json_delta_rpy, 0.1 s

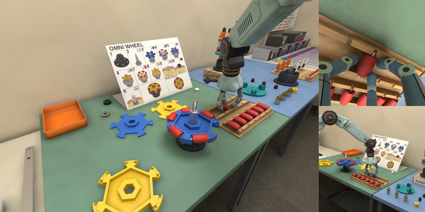R 421 -446 31, -3 -17 -99, -16 -97 17, 32, tips 0 -37 147, 15 9 147, -15 8 146. Base. Camera 214 167 376, 62 -60 -51, -71 -71 -2

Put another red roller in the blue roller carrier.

{"arm": {"grip": 0.20, "thumb": {"thumb_x": 0.0, "thumb_y": 0.9, "thumb_z": 0.5}, "index": {"index_x": -1.0, "index_y": -0.5, "index_z": 0.0}, "middle": {"middle_x": 1.2, "middle_y": -0.5, "middle_z": 0.0}}}
